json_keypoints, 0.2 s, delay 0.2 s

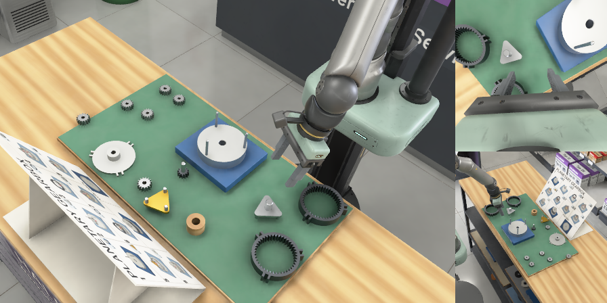R 449 76 90, 25 -16 -95, -46 -89 3, 68. Camera 1027 360 866, -51 -40 -76, -68 73 8
{"arm": {"points": [419.1, 94.8, 204.6, 469.3, 114.7, 88.8, 429.2, 36.6, 91.3]}}

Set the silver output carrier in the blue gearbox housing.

{"arm": {"points": [410.8, 119.0, 196.1, 484.4, 121.4, 91.7, 436.1, 48.1, 92.9]}}
